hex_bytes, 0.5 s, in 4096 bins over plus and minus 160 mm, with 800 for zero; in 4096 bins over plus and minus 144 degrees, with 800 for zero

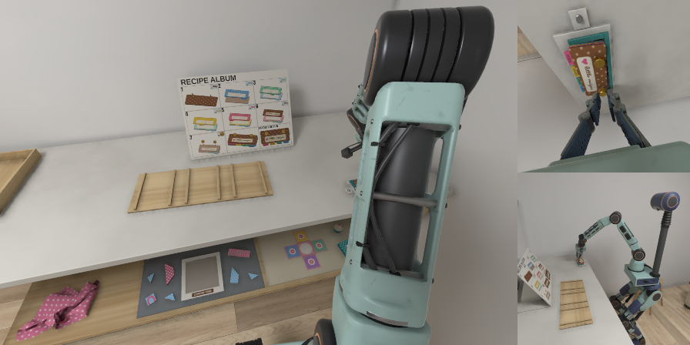R 416 511 570, 54 82 18, -31 0 95, 17. Base. Camera 579, 0 68 74, 100 0 0

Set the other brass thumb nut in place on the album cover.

7CC7F38D08078037FEED1800800800
